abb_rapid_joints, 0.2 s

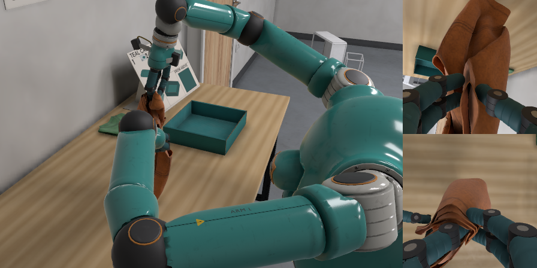R joints 116 50 -68 86 94 -102 152, 534 -109 1154, 25 -7 -97, -1 -100 7, 0, tips 0 -8 146, 12 4 147, -12 6 147. L joints 87 56 -60 106 -86 46 88, 510 -29 1045, 22 -74 -63, 94 33 -6, 11, tips 0 14 145, 12 -13 147, -12 -14 147. Torso joints 462. Base. Camera 157 742 1548, 24 -84 -48, -96 -29 3
T_ROB_R: MoveAbsJ [116.4,50.1,-67.5,86.0,93.8,-102.3,151.9], vmax, fine, tool0;
T_ROB_R: g_MoveTo 0.0;
T_ROB_R: Set_thumb [0.0,-8.0,145.8];
T_ROB_R: Set_index [11.5,4.1,147.0];
T_ROB_R: Set_middle [-11.5,6.3,146.9];
T_ROB_L: MoveAbsJ [86.9,55.5,-60.5,105.8,-85.6,45.6,87.5], vmax, fine, tool0;
T_ROB_L: g_MoveTo 10.5;
T_ROB_L: Set_thumb [0.0,14.0,145.3];
T_ROB_L: Set_index [11.5,-13.4,146.7];
T_ROB_L: Set_middle [-11.5,-13.8,146.7];
Set_torso [462.4];
Set_base [0.0,0.0,0.0];

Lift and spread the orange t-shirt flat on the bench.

T_ROB_R: MoveAbsJ [116.4,50.1,-67.5,86.0,93.8,-102.3,152.0], vmax, fine, tool0;
T_ROB_R: Set_thumb [0.0,25.0,124.0];
T_ROB_R: Set_index [11.5,-22.4,131.2];
T_ROB_R: Set_middle [-11.5,-19.6,132.1];
T_ROB_L: g_MoveTo 1.9;
T_ROB_L: Set_thumb [0.0,9.1,145.3];
T_ROB_L: Set_index [11.5,-8.4,146.7];
T_ROB_L: Set_middle [-11.5,-8.8,146.7];
Set_base [-0.1,-0.2,0.0];
